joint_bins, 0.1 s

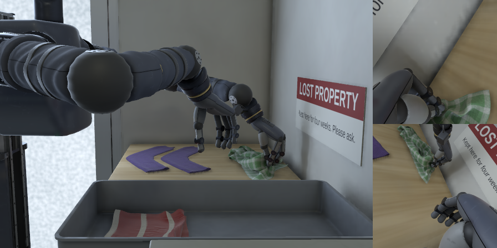R joints 82 48 -82 123 69 -62 30, 463 -76 153, 0 0 -100, 66 75 0, 52, tips 15 13 124, 21 81 125, 4 81 125, -13 81 122, -27 82 110. L joints 75 43 -86 87 57 -54 32, 640 200 45, -1 9 -100, -94 34 4, 0, tips 12 -44 125, 22 -46 124, 2 -51 127, -12 -47 122, -28 -49 110. Torso joints 652. Base. Camera 473 -1061 355, -7 99 -15, 100 7 0

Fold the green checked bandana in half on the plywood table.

128 128 128 128 128 128 128 139 128 128 128 128 128 128 128 128 128 128 128 128 128 128 128 127 128 128 126 128 130 127 0 128 128 128 128 128 128 128 128 128 128 128 128 128 128 128 128 128 128 128
